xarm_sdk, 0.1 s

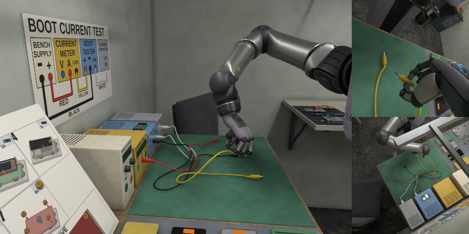R 341 -151 901, 18 -12 -98, -57 80 -20, 2, tips 16 28 90, 17 46 91, 5 38 53, -9 36 46. Base. Camera 557 522 1200, -8 -96 -26, -100 8 -1
arm.set_servo_cartesian([340.7, -151.3, 901.1, -168.2, 4.5, -143.4])
arm.set_gripper_position(16)
arm.move_thumb(15.7, 27.9, 90.2)
arm.move_index(16.6, 46.1, 91.2)
arm.move_middle(5.5, 37.9, 52.8)
arm.move_ring(-8.5, 35.9, 46.4)
base.move(0.0, 0.0, 0.0)

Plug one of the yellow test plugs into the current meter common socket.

arm.set_servo_cartesian([362.3, -163.5, 909.3, -158.4, 6.6, -126.9])
arm.set_gripper_position(0)
arm.move_thumb(17.2, 36.8, 86.2)
arm.move_index(17.1, 38.1, 86.2)
arm.move_middle(5.5, 37.9, 52.7)
arm.move_ring(-8.5, 35.9, 46.3)
base.move(0.1, 0.0, 0.0)
